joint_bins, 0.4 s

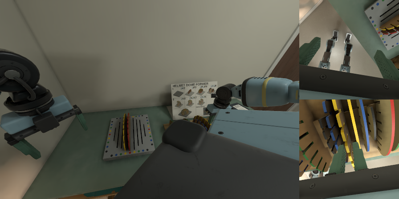R joints 80 131 -91 114 97 -64 22, 112 -640 170, 0 -1 -100, -64 -77 1, 16. L joints 115 6 -78 86 -81 104 -98, 431 -31 358, 0 0 -100, 0 -100 0, 110. Torso joints 483. Base. Head -49 34. Camera 116 -66 624, 54 -62 -56, -75 -66 0

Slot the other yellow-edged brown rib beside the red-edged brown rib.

127 121 123 127 124 134 130 37 128 128 128 128 128 128 128 255 128 128 128 128 128 128
